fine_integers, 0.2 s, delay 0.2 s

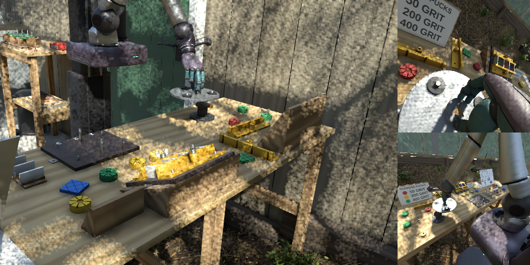R 477 156 146, 1 0 -100, 94 -34 1, 33, tips 13 23 124, 24 69 125, 5 72 125, -10 43 56, -22 42 51. Base. Camera 1491 -846 501, -65 67 -36, 70 72 7
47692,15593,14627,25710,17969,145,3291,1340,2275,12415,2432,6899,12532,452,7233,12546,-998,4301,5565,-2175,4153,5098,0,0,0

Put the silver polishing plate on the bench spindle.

45902,21544,14465,27537,15080,65,1813,1923,6303,10775,2135,4944,11886,492,5103,11684,-1012,4331,5546,-2134,4151,5096,0,-2,0
